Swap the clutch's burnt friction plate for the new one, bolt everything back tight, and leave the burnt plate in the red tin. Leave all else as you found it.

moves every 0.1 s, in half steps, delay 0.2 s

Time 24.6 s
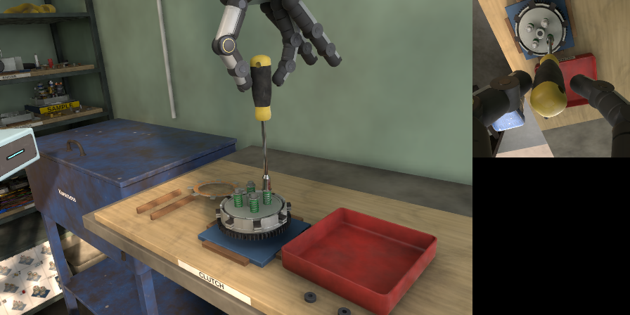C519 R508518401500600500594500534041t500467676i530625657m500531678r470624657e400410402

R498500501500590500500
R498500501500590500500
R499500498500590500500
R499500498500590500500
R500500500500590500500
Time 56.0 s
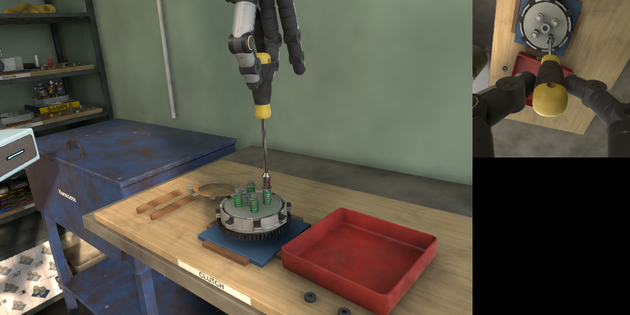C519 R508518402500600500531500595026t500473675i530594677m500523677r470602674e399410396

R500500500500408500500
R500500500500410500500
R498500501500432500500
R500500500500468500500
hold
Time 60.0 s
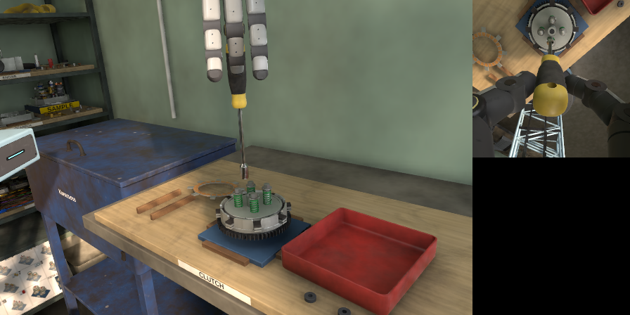C519 R498513401500600500487500401026t500473675i530594677m500523677r470602674e390405411

R493502498501586502500
R494502500500584500500
R492502500498584501500
R491500498500584500500
R493502498500584500500
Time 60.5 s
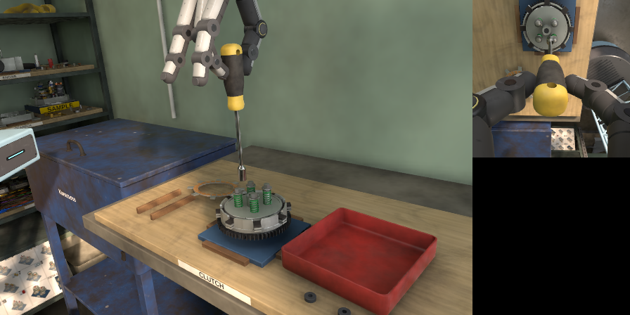C519 R496513401500600500422500438026t500473675i530594677m500523677r470602674e389405415

R494504500500572500500
R494502502500556500500
R496500501500534500500
R499498498500516500500
hold
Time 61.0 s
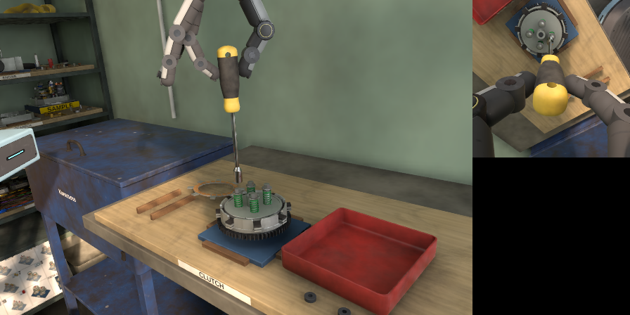C519 R495514401500600500401500490026t500473675i530594677m500523677r470602674e388405417

hold
hold
R498500501
R496508499
R496514499
R498516499
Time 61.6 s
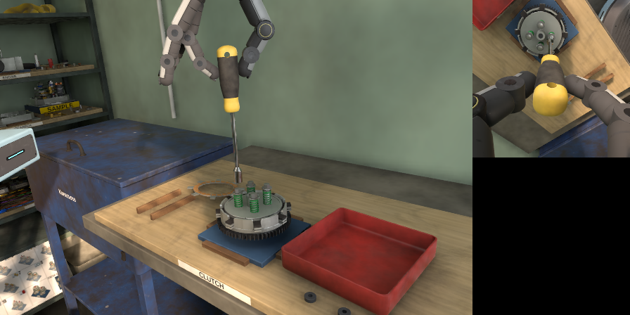C519 R495514401500600500400500492026t500473675i530594677m500523677r470602674e388405417

R498512499500494500500
R498508499500466500500
R499504498500434500500
R501504496498416501500
R501504498498412501500
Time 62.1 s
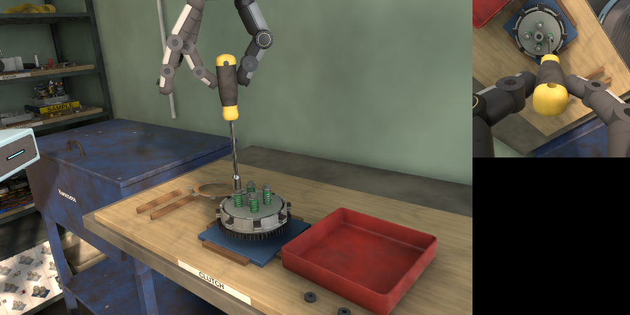C519 R494517400500600500403500476026t500473675i530594677m500523677r470602674e388405416

R502500499500414500500
R501500498500414500500
R501502498500414500500
R502502499500422500500
R500504500500464500500
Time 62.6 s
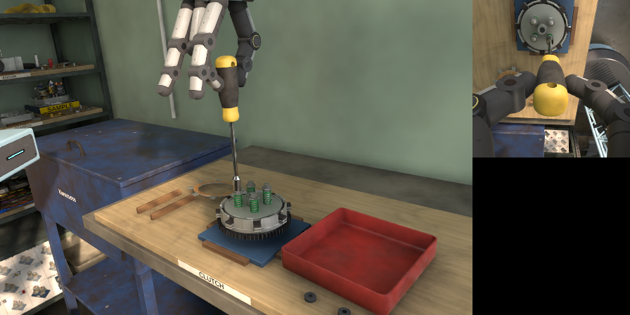C519 R495518400500600500448500414026t500473675i530594677m500523677r470602674e388405413

R500506500500510500500
R500504500500522500500
R500502500
hold
hold
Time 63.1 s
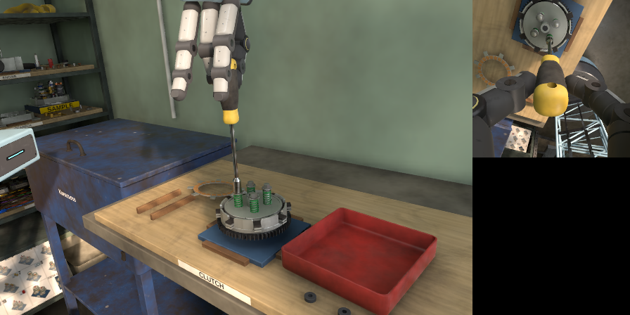C519 R495519400500600500463500407026t500473675i530594677m500523677r470602674e389405412

hold
R500500500500466500500
R501500502501430502500
R502500501501412502500
R502500501500412500500
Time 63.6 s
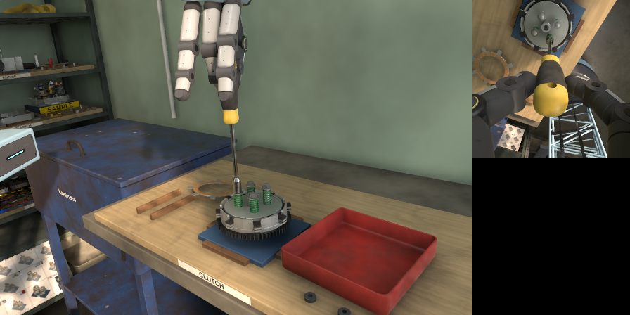C519 R495519400500600500485500401026t500473675i530594677m500523677r470602674e389405411

R501500502500412500500
R500500500500412500500
R502500499500412500500
R501500502500412500500
R501500502500412500500
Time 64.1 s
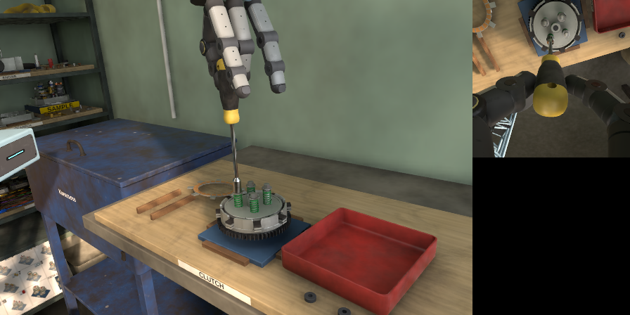C519 R495519400500600500561500420026t500473675i530594677m500523677r470602674e389405408

R500500500500412500500
R500500500501410502500
R500500500501410502500
R501500502500412500500
R500500500500412500500
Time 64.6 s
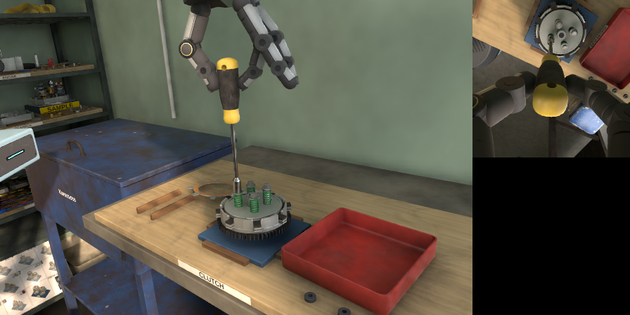C519 R495519400500600500599500489026t500473675i530594677m500523677r470602674e389405404

R498500501500412500500
R500500500501412502500
R500500500501412502500
R500500500500412500500
R500500500500412500500
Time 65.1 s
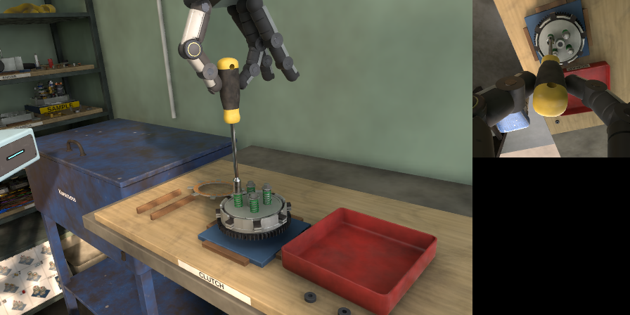C519 R495518401500600500577500563026t500473675i530594677m500523677r470602674e389405401

R498500501500412500500
R500500500500412500500
R498500501500412500500e500502477
R498500501500412500500
R499500498500412500500t500512497m500480492r500506496
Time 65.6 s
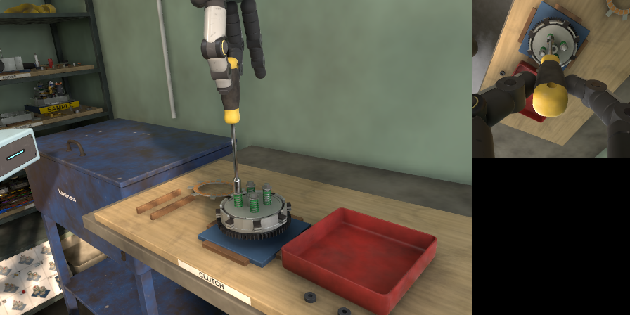C519 R495518401500600500509500600026t500473675i530594677m500523677r470602674e388405397

R500500500500412500500
R501500502500412500500
R500500500500412500500
R499500498500412500500
R498500499500412500500
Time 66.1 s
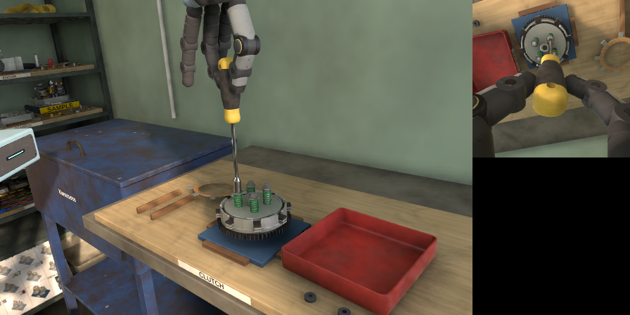C519 R495518401500600500435500576026t500473675i530594677m500523677r470603674e388406392

R499502498500416500500t500509498m500485495r500504497
R500502500500446500500t500503499m500495498r500502499
Rt500499500m500501500r500501500
hold
Rt500499500
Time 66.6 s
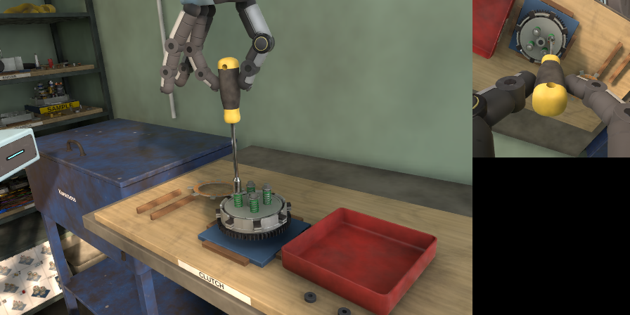C519 R495518400500600500404500529028t500472675i530594677m500524677r470603674e388406389

Rt500499500m500501500r500499500
R500500500500500500500t500496500i500506497m500504500r500504498
Rt500496500m500505500r500503499
Ri500508496r500504498
Ri500515491m500502501r500511492
Ri500518489m500502501r500508494
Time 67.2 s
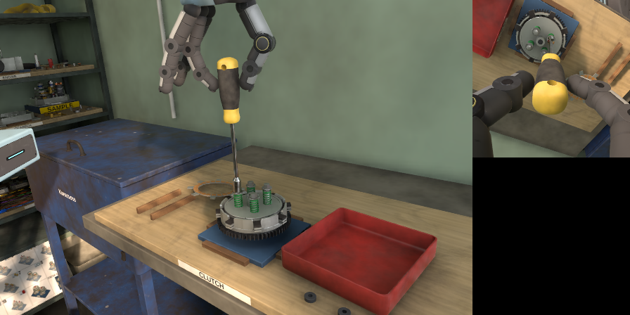C519 R495518401500600500404500530037t500468676i530599674m500528677r470606672e388406389

Ri500517488r500513490
Ri500512491r500511491
Ri500508494r500509493
Ri500505496
Rr500505496
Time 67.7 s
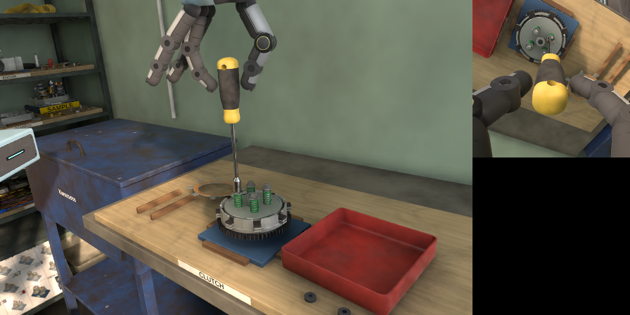C519 R495518401500600500404500530040t500467676i530621660m500530678r470616665e388406389

Rr500505496
R500500500500506500500r500505496
R500500500500536500500r500504496
R500500500500570500500r500503497
R500500500500588500500
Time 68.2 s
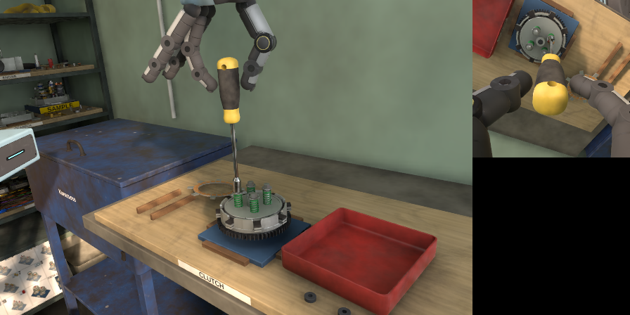C519 R495518401500600500406500533040t500467676i530624657m500530678r470622659e388406390

R500500500500590500500
R500498500500590500500
R502498499500590500500
R502498499500590500500
R500500500500590500500
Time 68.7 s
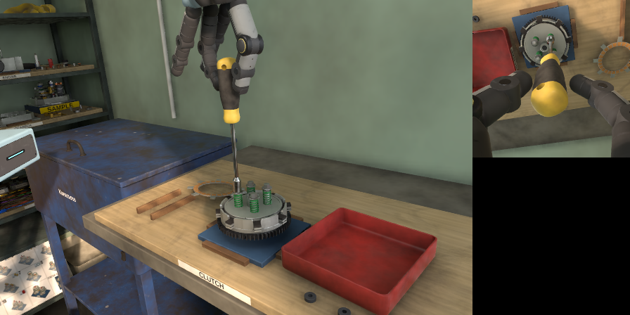C519 R495518401500600500457500590040t500467676i530624657m500530678r470624657e388405394

R500500500500590500500
R500500500500590500500
R502500499500590500500
R500500500500590500500
R500500500500590500500
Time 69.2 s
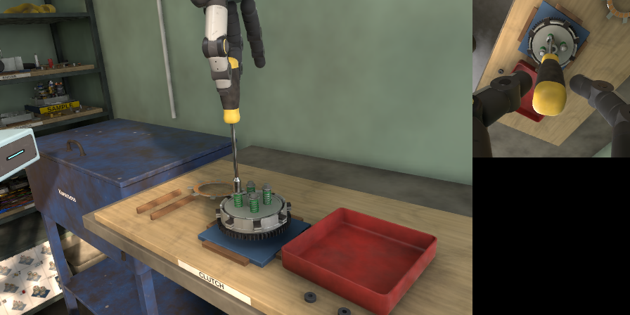C519 R495518401500600500537500593040t500467676i530624657m500530678r470624657e389405398

R500500500500590500500
R500500500500590500500
R499500498500590500500
R499500498500590500500
R500500500500590500500
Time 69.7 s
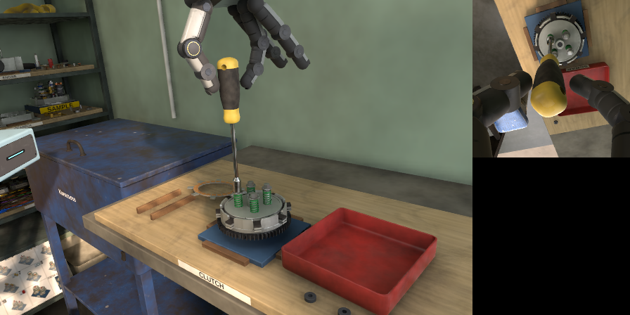C519 R496518401500600500593500537040t500467676i530624657m500530678r470624657e389405402

R500498500500590500500
R499498498499590498500
R499500498499590498500
R500500500500590500500
R500500500500590500500
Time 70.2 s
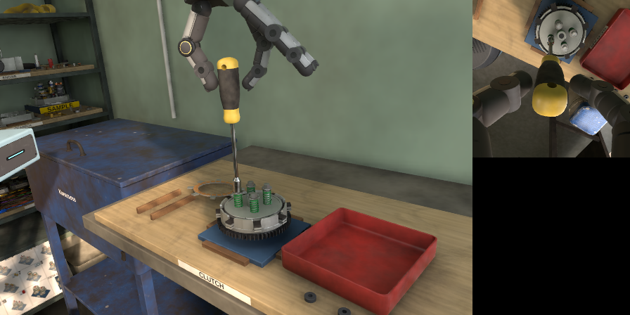C519 R495518400500600500590500457040t500467676i530624657m500530678r470624657e389405405

R500500500500590500500
R498500499500590500500
R498500501500590500500
R500500500500590500500
R500500500500590500500
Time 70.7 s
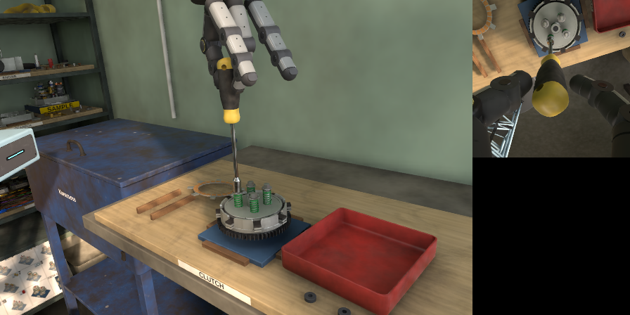C519 R495518400500600500530500405040t500467676i530624657m500530678r470624657e389405409

R500500500500590500500
R498500501500590500500
R498500501500590500500
R500500500500590500500
R500500500500590500500
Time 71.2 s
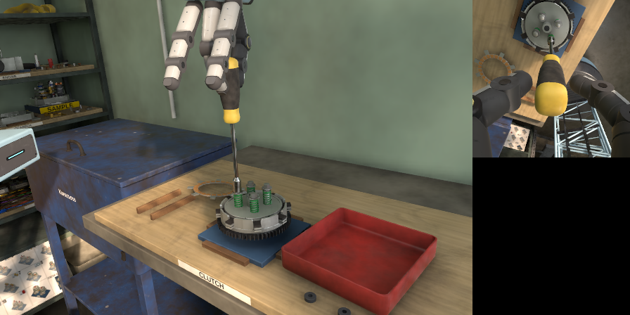C519 R495518400500600500451500413040t500467676i530624657m500530678r470624657e389405413

R500498500500590500500t500502500m500497500
R498498501500590500500t500506500m500495500
R501500502500584500500t500509500
R500500500500554500500t500504500m500495500
R500500500t500499500m500499500
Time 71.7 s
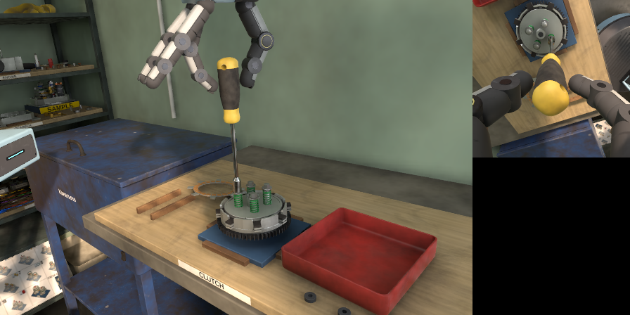C519 R495518400500600500403500476034t500470675i530624657m500527678r470624657e389405417

Rt500503499i500499501m500491498r500498502
Rt500509497i500496504m500484495r500493506
R500500500500494500500t500515495i500491507m500479492
R499500498500464500500i500491507r500492506
R499500498500430500500t500515495i500492506m500480492r500492506
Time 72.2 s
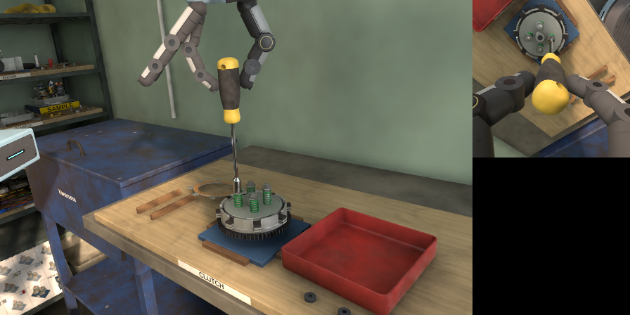C519 R495518401500600500400500491028t500472675i530622660m500524678r470621660e389406417

R499500498500412500500i500492506r500492506
R500500500500408500500i500492505r500492505
R500500500500408500500i500492505r500492505
R500500500500410500500i500492505r500492505
R499500498500410500500i500492505r500492505
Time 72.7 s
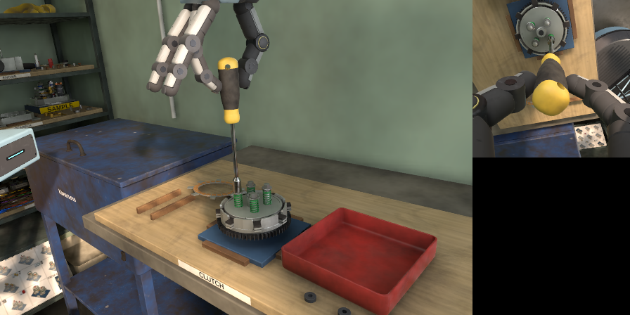C519 R495518400500600500427500432027t500473675i530608669m500524677r470609669e389405414

R500500500500410500500r500492504
R500500500500410500500
R502500499500410500500
R502500499500410500500r500496501
R500500500500410500500
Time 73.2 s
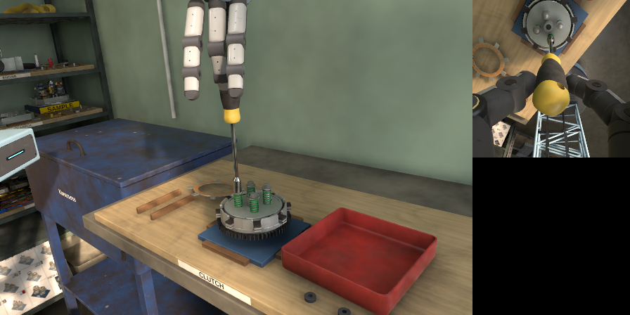C519 R495518400500600500499500400027t500473675i530600675m500524677r470598675e389405410

R500500500500410500500
R500500500500410500500
R501500502500410500500
R500500500500410500500
R500500500500408500500
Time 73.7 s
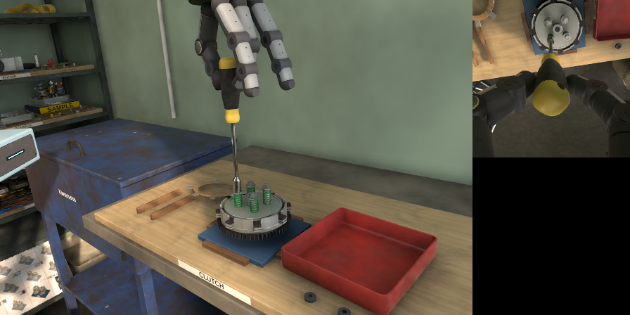C519 R495518400500600500572500431027t500473675i530599675m500524677r470594676e389405406

R500500500500408500500
R500500500500410500500
R501500502500410500500
R500500500500410500500
R500500500500410500500
